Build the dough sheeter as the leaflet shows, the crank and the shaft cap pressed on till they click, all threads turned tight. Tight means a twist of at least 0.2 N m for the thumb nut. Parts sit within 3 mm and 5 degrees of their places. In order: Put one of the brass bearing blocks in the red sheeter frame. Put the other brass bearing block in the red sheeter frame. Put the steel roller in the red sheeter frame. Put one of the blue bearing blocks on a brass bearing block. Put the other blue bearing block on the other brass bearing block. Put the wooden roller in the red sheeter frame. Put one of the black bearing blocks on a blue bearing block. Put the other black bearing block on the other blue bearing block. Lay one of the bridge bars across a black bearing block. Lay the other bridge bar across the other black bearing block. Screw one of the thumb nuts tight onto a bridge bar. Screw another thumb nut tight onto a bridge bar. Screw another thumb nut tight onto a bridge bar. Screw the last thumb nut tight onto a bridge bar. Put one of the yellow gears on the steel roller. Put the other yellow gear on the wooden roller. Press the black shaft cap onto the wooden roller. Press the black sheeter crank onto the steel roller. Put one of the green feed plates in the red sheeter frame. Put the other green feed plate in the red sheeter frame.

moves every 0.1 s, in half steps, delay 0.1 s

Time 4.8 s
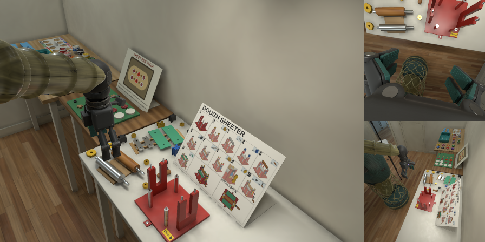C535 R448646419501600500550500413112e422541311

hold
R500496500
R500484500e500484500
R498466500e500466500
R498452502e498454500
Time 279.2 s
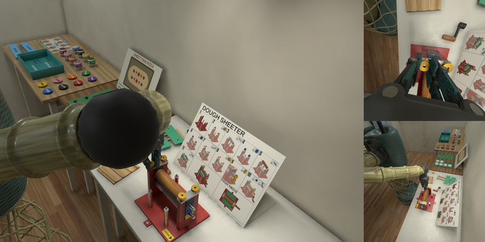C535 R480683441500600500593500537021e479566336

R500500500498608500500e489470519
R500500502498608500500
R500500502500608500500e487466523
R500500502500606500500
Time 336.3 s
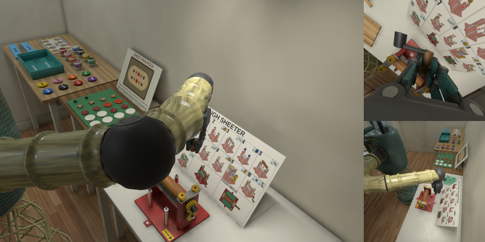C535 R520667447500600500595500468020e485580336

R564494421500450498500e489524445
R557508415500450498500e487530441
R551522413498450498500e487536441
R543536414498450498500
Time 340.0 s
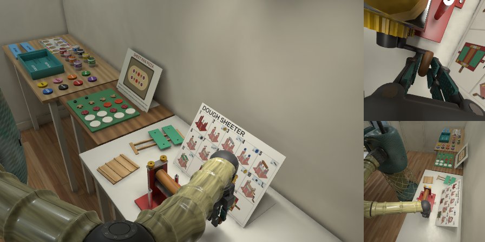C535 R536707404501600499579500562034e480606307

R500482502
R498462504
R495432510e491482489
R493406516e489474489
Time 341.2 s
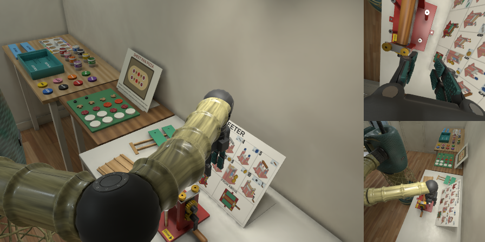C535 R530667426501600500580500560044e481588318

R468476606500504500500e524476585
R468484606500506500505e523480589
R470492609500506500500e521484591
R470496611502504500504e519486595
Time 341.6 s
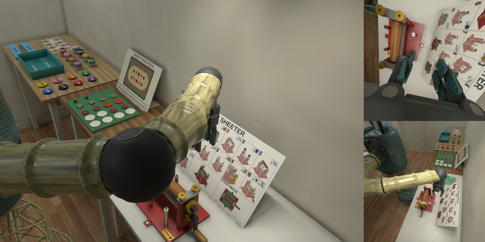C535 R523661448500600499582500557054e486582336

R470504607502504500500e515492595
R468506608502504500504e513494597
R468510608500506500500e511498601
R470514609500506500504e507500600
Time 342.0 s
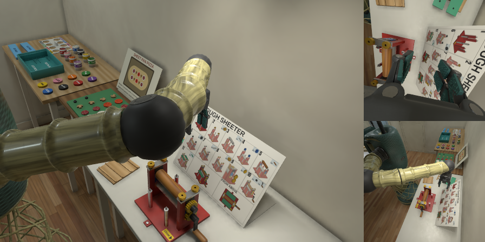C535 R517661472500600500584500555062e490580357

R470520605502504500500e505508598
R470522605502504500505e501510598
R471528603502506500500e499516598
R471536603502506500503e497522600
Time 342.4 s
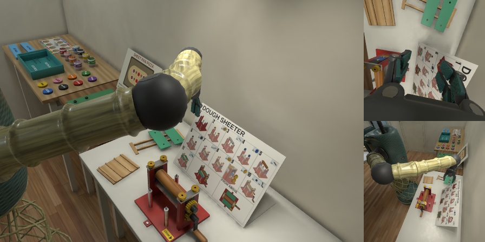C535 R511665495500600499586501552072e491581379

R473542601e495530598
R473550595500502500500e491534596
R475560591e489540592
R478568583502502498500e489544586
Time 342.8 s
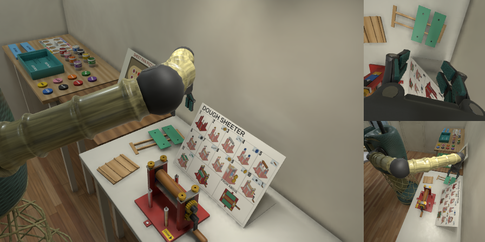C535 R504674516499600499587501549075e490587401

R480580573e490552576
R483588561e491558566
R485598549e491562560
R490604538e491562548
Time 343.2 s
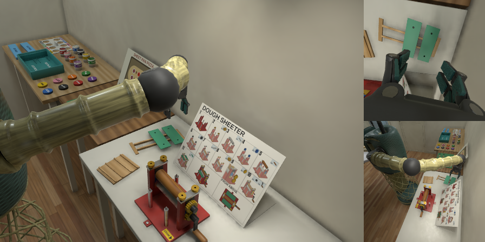C535 R500691533499600499588501548075e487598419

R495600522e496562534
R497588510e499556524
R500564502
R500538498
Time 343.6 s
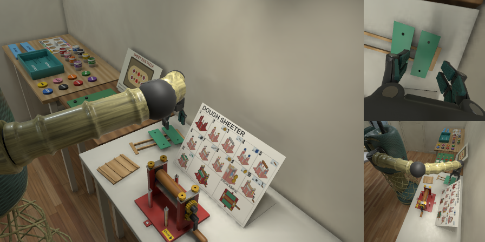C535 R498711539499600500588501548075e486611427

R502516498
R500506500
hold
hold
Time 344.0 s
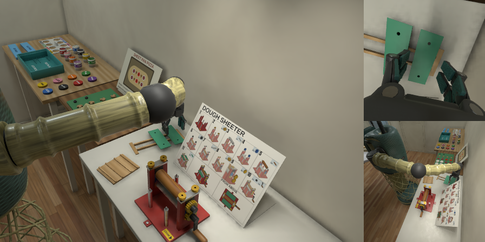C535 R498717539500600500588500548075e485614428

hold
R498514496500500500488
R498530494
R498534496
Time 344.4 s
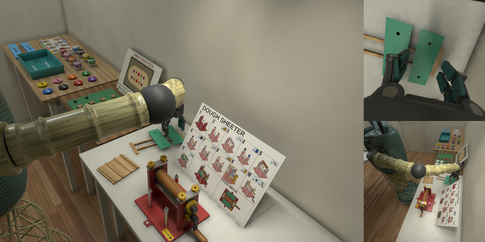C535 R498720538500600500588500548064e485615428

R500526498
R500514500
R500506500
hold
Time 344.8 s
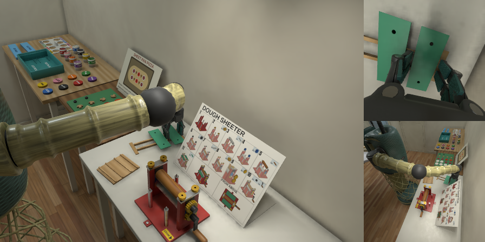C535 R498724538500600500588500548063e485617429

R498500500500502500477
hold
hold
hold
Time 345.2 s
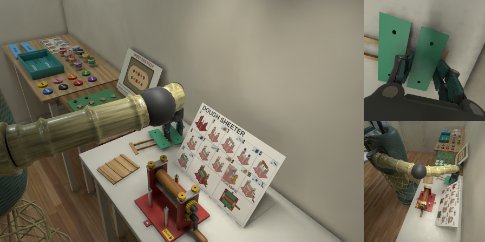C535 R498723538500600500588500547055e485617429

hold
hold
R500486500e502498498
R500466498e505488490
R500434496e505464482
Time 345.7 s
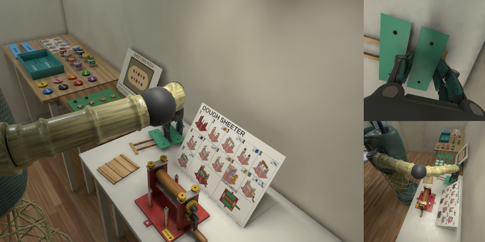C535 R498722538500600500588500547055e485617428

R503408490e505446478
R503394482e506434468
R503396474e506436462
R508400458498498502500e509438450
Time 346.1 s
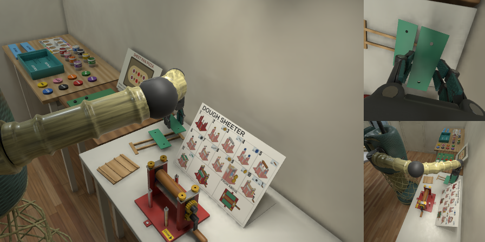C535 R498703535500600500588500547055e487606423

R509408446e509440440
R512420431498498504500e512446429
R514432419496496504500e514458421
R517450407494494506500e515470415
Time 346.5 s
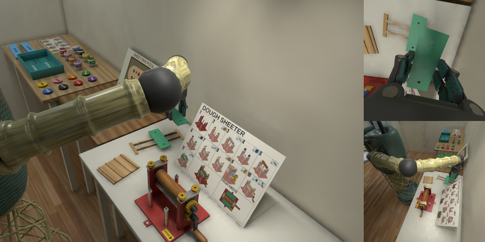C535 R501684523499600500587501549055e489593410

R517466399494494508500e515478411
R520480395494494508500e513486409
R520490395494494508500e511490408
R518500393494494508500e511502410
